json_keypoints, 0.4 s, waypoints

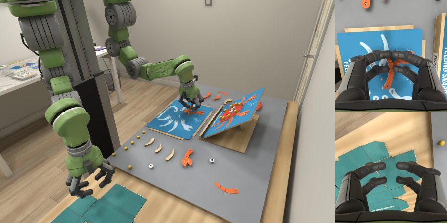R 418 -391 74, 0 0 -100, 36 93 0, 19, tips 18 -18 131, 18 18 131, -18 18 131, -18 -18 131. L 456 211 45, 3 33 -94, 100 -7 0, 0, tips 18 7 130, 18 -5 130, -18 -11 130, -18 11 131. Base. Camera 845 -610 580, -47 71 -53, 85 52 -6
{"right": {"points": [418.3, -391.7, 193.7, 411.3, -409.7, 73.7, 425.3, -373.3, 73.7], "thumb": [18.4, -17.5, 130.8], "index": [18.4, 17.5, 130.6], "middle": [-18.4, 17.5, 130.6], "ring": [-18.4, -17.5, 130.6]}, "left": {"points": [452.6, 171.3, 158.2, 465.9, 210.2, 45.0, 445.9, 211.7, 44.9], "thumb": [18.4, 7.4, 130.4], "index": [18.4, -5.3, 130.4], "middle": [-18.4, -10.6, 129.5], "ring": [-18.4, 10.9, 131.2]}, "base": [0.0, 0.0, 0.000]}

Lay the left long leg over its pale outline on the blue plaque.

{"right": {"points": [418.6, -391.8, 193.8, 411.6, -409.9, 73.8, 425.5, -373.6, 73.8], "thumb": [18.4, -17.4, 130.2], "index": [18.4, 17.8, 130.8], "middle": [-18.4, 17.8, 130.8], "ring": [-18.4, -17.8, 130.8]}, "left": {"points": [442.8, 211.8, 154.3, 457.0, 251.6, 41.5, 436.9, 253.7, 41.5], "thumb": [18.4, 5.6, 129.4], "index": [18.4, -3.2, 129.3], "middle": [-18.4, -8.1, 128.7], "ring": [-18.4, 6.7, 128.9]}, "base": [-0.2, 0.0, 0.000]}
